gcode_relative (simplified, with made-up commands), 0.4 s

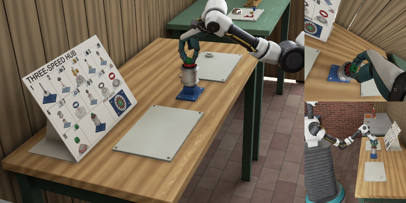R 625 -279 150, 1 1 -100, 74 -67 0, 19, tips 15 31 124, 24 64 126, 6 65 125, -10 41 57, -22 42 51. Base. Camera 751 1228 735, 2 -89 -45, -100 1 -6

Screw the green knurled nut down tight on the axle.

G91 G1 X0.0 Y0.1 Z0.2 A0.2 B0.1 C-41.9 S3.8
M100 (thumb) -0.1 -3.1 1.1
M100 (index) 0.2 1.2 0.2
M100 (middle) 0.1 1.4 0.3
M100 (ring) -0.3 2.2 -1.0
